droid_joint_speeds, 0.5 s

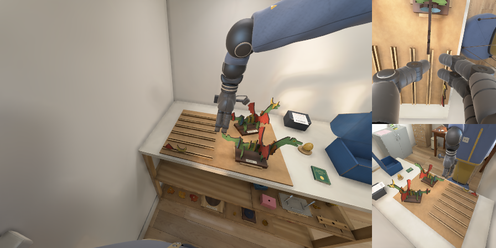R joints 131 20 -116 119 -62 30 6, 611 -6 193, -3 -1 -100, -100 -2 3, 14, tips 0 -19 177, 15 18 178, -15 17 178. Torso joints 574. Base. Camera 137 20 580, 73 23 -64, 29 -96 0

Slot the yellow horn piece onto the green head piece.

[-0.09, -0.33, 0.16, -0.06, 0.07, -0.04, 0.34, 0.91, 0.000, 0.000, 0.000, 0.000, 0.000, 0.000, 0.000, 0.000, 0.000, 0.000, 0.000, 0.000, 0.000]
